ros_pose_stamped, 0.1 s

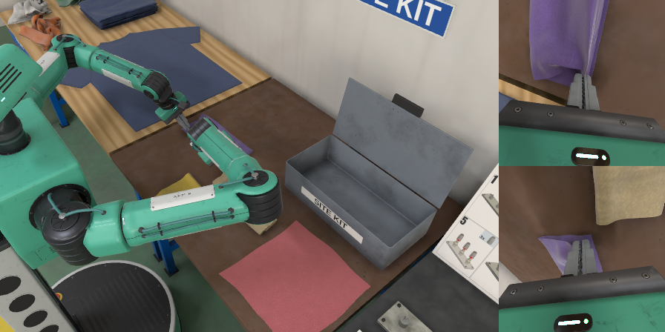R 595 -66 25, 43 12 -89, -90 8 -43, 3. L 584 173 29, 34 -11 -93, -94 -2 -34, 2. Base. Camera 48 -903 1012, 42 56 -71, 78 -62 -2
right_pose: {position: {x: 0.5945, y: -0.0665, z: 0.0255}, orientation: {x: -0.669, y: 0.706, z: -0.110, w: 0.203}}
right_gripper: {position: 0.0029}
left_pose: {position: {x: 0.5837, y: 0.1730, z: 0.0289}, orientation: {x: -0.697, y: 0.693, z: -0.162, w: 0.085}}
left_gripper: {position: 0.0018}
base: {forward: 0.0000, left: 0.0000, turn_left: 0.000}

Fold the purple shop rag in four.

right_pose: {position: {x: 0.5945, y: -0.0666, z: 0.0241}, orientation: {x: -0.669, y: 0.707, z: -0.110, w: 0.204}}
right_gripper: {position: 0.0053}
left_pose: {position: {x: 0.5837, y: 0.1725, z: 0.0271}, orientation: {x: -0.696, y: 0.693, z: -0.164, w: 0.088}}
left_gripper: {position: 0.0000}
base: {forward: 0.0000, left: -0.0002, turn_left: 0.000}
